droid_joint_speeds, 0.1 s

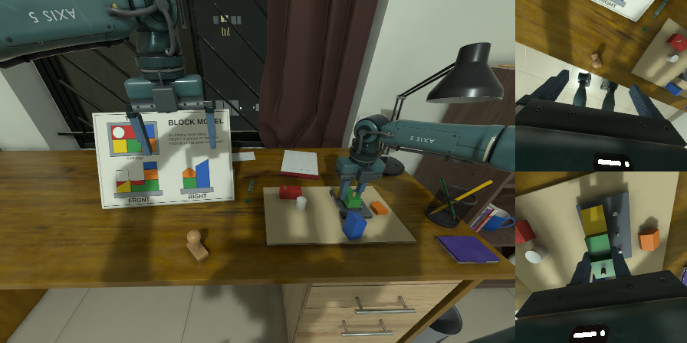R joints 105 59 -114 84 -82 80 34, 505 -390 818, 1 -1 -100, -19 -98 1, 35. L joints 121 14 -100 71 -61 98 -124, 493 49 1036, 0 0 -100, 0 -100 0, 110. Torso joints 263. Base. Camera 116 -19 1210, 81 -18 -56, -22 -98 0

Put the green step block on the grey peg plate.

[-0.06, 0.00, -0.01, 0.01, -0.02, -0.07, 0.01, 0.77, 0.00, 0.00, 0.00, 0.00, 0.00, 0.00, 0.00, 0.00, 0.000, 0.000, 0.000, 0.00]
